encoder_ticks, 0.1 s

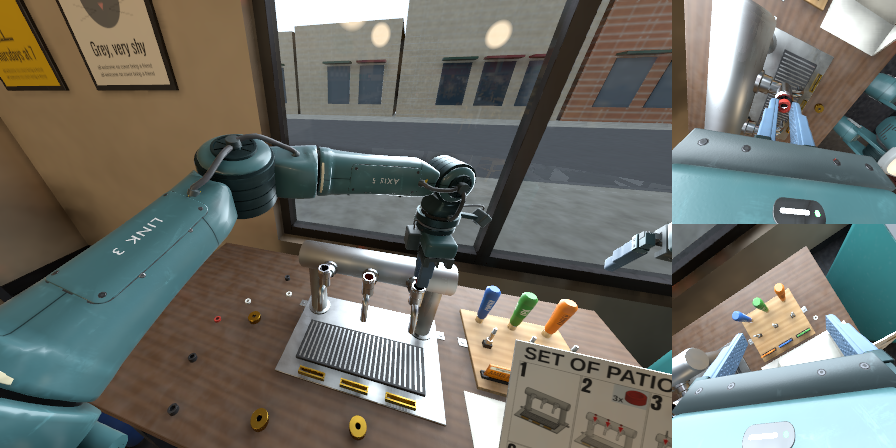R joints 109 74 -92 109 -105 86 54, 498 -404 360, 49 -18 -85, -34 -94 1, 110. L joints 107 0 -103 69 -70 83 -15, 490 -55 281, 2 0 -100, -99 -16 -2, 17. Torso joints 413. Base. Head 15 30. Camera 116 24 606, 83 23 -51, 26 -96 0
3294,2888,998,3286,850,3022,2659,110,3263,2052,871,2838,1248,2998,1880,17,413,0,0,2048,2222,2394

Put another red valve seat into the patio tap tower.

3294,2888,998,3286,850,3022,2659,110,3259,2052,868,2841,1244,2992,1882,0,413,0,0,2048,2222,2394
